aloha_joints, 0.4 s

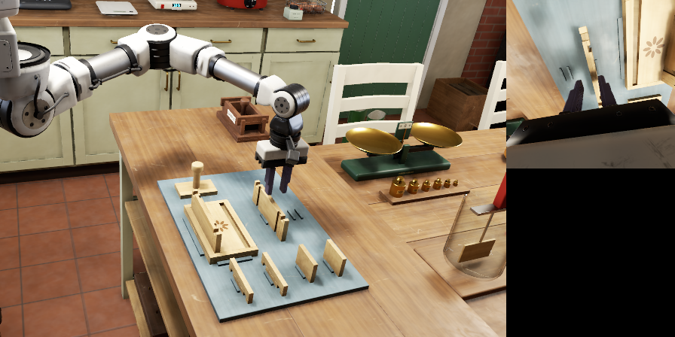R joints -27 100 95 93 81 85 32, 756 -179 105, 0 0 -100, -99 12 0, 28. Torso joints 627. Base. Camera 139 -1009 748, 48 72 -50, 87 -49 12
[-0.474, 1.741, 1.654, 1.622, 1.409, 1.481, 0.558, 0.25, 0.627, 0.000, 0.000, 0.000]

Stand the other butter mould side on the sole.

[-0.481, 1.696, 1.705, 1.648, 1.453, 1.435, 0.533, 0.25, 0.627, 0.000, 0.000, 0.000]
